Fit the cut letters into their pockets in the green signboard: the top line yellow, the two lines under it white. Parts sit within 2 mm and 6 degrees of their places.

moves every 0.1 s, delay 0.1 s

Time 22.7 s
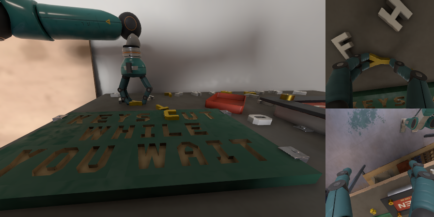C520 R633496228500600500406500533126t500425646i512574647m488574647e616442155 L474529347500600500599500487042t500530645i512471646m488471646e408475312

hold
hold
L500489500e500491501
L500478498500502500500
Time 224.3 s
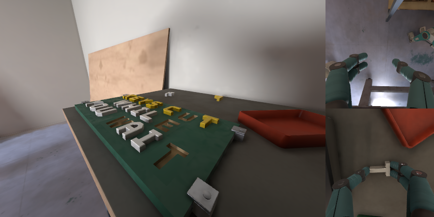C520 R599529274500600500551500586045t500469646i512531647m488531647e636457210 L364495317500600500571500429056t500537645i512465647m488464646e376426244

R500486500e499492498
R497472501t500514496i500489497m500489497e498487499
R486464504500501500500i500489498
R472464507500502500500m500489498
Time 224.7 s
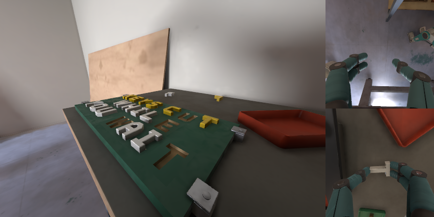C520 R598521275501600500552500586042t500471646i512529646m488530646e635454209 L364495317500600500571500429056t500537645i512465647m488464646e376426244

R455469511500503500500
R441476514500504500500
R434486513500505500500
R431494511500505501500e475505566
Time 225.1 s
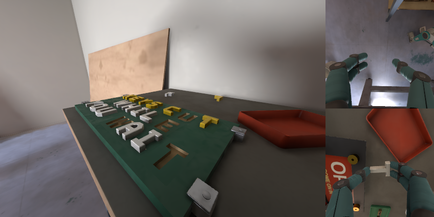C520 R580509279501600500555500583042t500471645i512530647m488530647e633455225 L364495317500600500571500429056t500537645i512465647m488464646e376426244

R430499509500505501500e466501566
R429500507500505501500
R429500504500505501500
R429501502500505501500
